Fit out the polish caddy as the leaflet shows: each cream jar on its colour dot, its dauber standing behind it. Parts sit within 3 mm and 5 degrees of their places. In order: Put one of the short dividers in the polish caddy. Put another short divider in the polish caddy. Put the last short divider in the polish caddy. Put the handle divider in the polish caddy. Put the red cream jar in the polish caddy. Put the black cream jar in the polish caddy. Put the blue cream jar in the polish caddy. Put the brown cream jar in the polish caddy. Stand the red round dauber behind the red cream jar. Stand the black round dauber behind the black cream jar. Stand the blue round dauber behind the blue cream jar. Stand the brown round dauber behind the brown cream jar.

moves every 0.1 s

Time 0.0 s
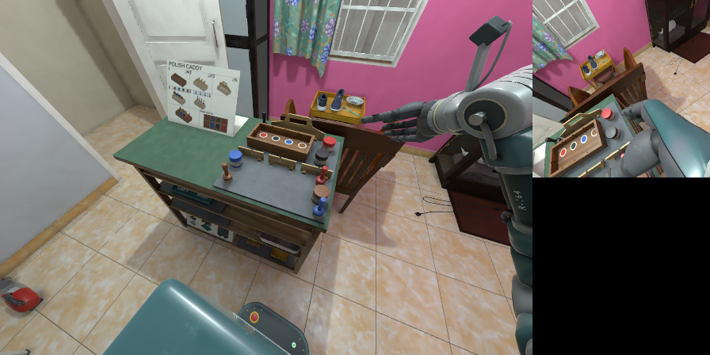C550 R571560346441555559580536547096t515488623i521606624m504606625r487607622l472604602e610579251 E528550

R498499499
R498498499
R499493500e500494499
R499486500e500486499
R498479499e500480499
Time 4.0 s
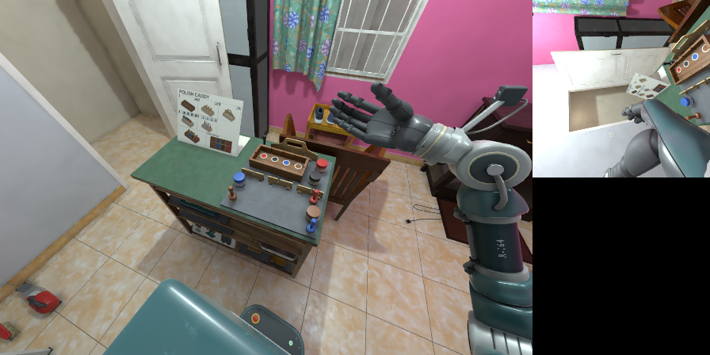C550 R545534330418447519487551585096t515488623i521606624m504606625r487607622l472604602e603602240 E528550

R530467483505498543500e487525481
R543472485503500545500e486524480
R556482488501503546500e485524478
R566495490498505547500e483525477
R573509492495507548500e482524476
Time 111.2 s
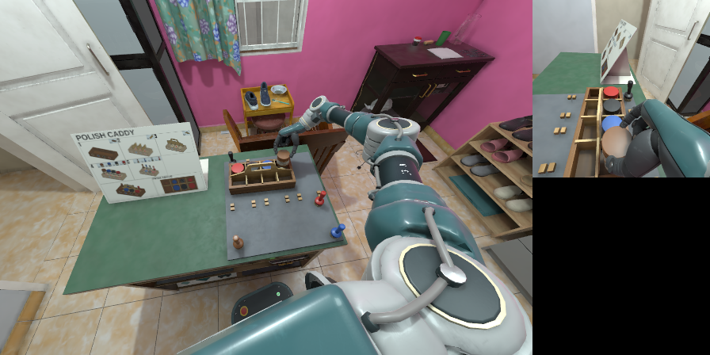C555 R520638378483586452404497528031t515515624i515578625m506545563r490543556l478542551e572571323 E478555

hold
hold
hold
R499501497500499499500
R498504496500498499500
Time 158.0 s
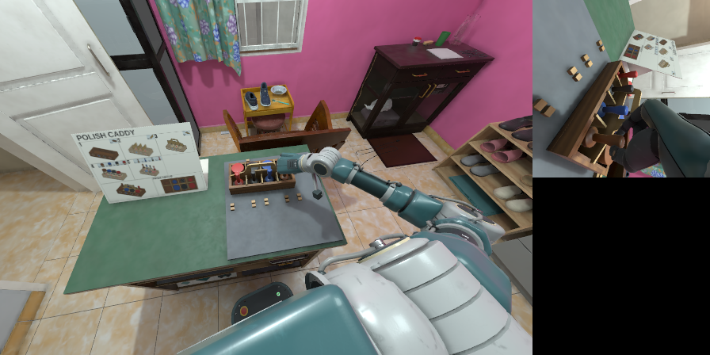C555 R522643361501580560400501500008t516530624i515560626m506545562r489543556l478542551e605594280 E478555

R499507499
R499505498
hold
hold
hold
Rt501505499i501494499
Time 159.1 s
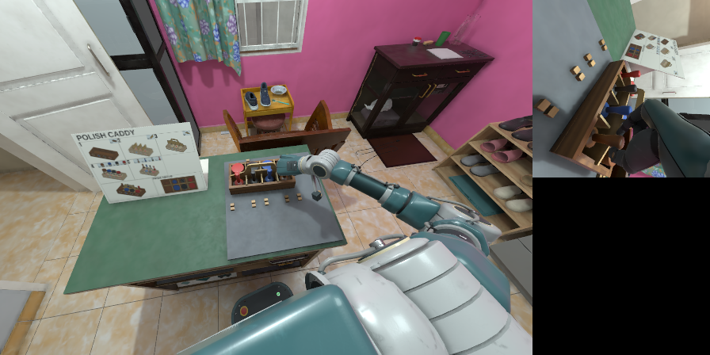C555 R522645361501580560400501500012t516527625i515563626m506545562r489543556l478542551e605595279 E478555

Rt499493500i499510499m500499504r500499504l500499502
Rt499494500l501498505
Rt500497500i500506499m500499508r500498507l500499504
Rm500500506
Rt500501500m500500506r500501503l500500502
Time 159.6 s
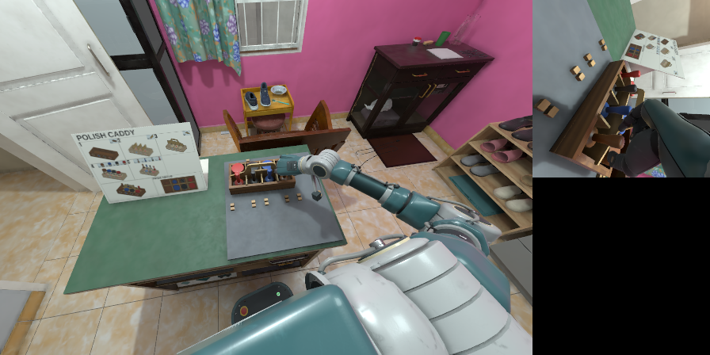C555 R522645361501580561400501500021t515522625i515572625m506544571r490541563l478540556e605595279 E478555

Rm500499503r500500502
R500497498m500500502r500500502l501500502
R500492498m500500502r500499502
R499487497l501500502
R499483497
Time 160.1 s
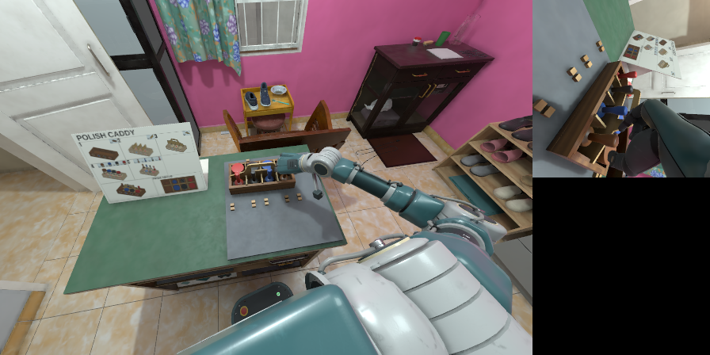C555 R522641361501580561400501500020t515522625i515572625m506543574r490540566l479540559e605593280 E478555

R504475498i500499500
R511464499501499500500l500499501e515471502
R519459501502499500500
R524459502502499500500
R526467502e518444497
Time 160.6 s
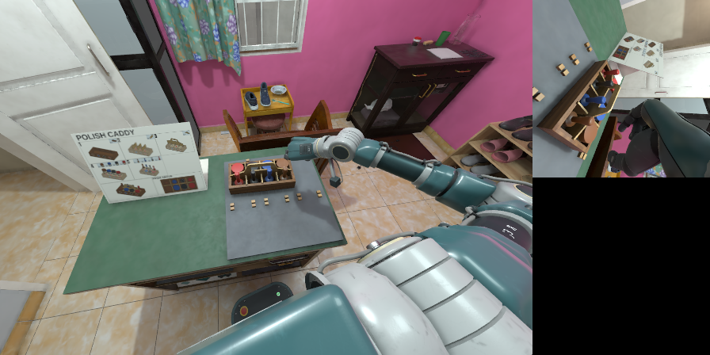C555 R531622362500578563400501499020t515523625i515571625m506543574r490540566l478539560e614574280 E478555

R525482502501498501500e510477488
R525494503e506509479
R528499503501500500500e503521477
R528499503502500500500e501520479
R526500502
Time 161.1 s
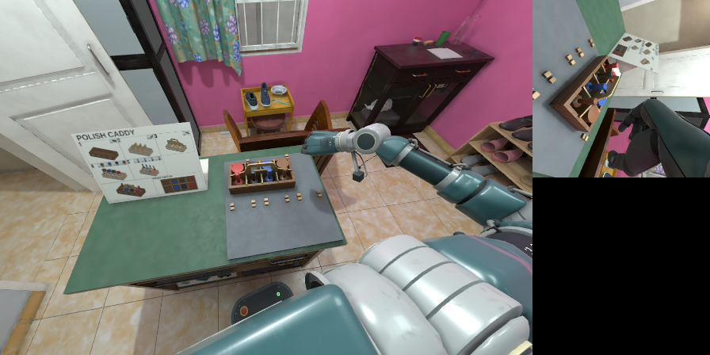C555 R546619364498577564400500497020t515523625i515571625m506543574r490540566l478539560e617574271 E478555

R516500500
hold
hold
hold
R499499499
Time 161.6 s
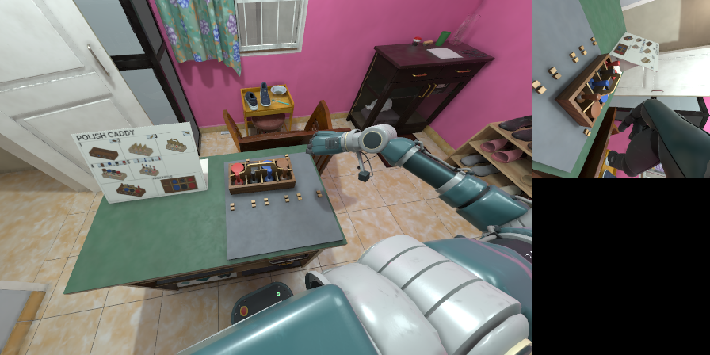C555 R548619364498577564400500497020t515523625i515571625m506543574r490540566l478539560e617577268 E478555

hold
hold
hold
hold
hold
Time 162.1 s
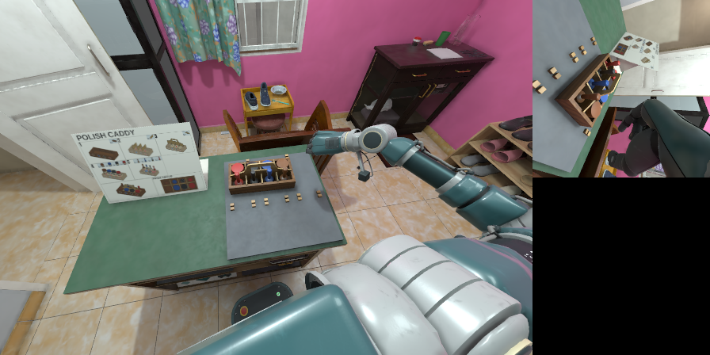C555 R548619364498577564400500497020t515523625i515571625m506543574r490540566l478539560e617577268 E478555

hold
hold
hold
hold
hold
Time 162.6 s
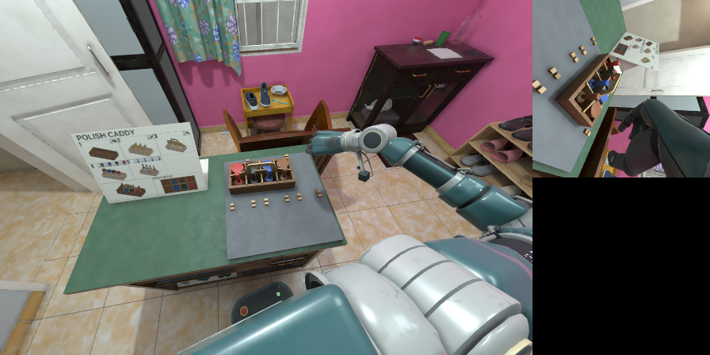C555 R548619364498577564400500497020t515523625i515571625m506543574r490540566l478539560e617577268 E478555

done
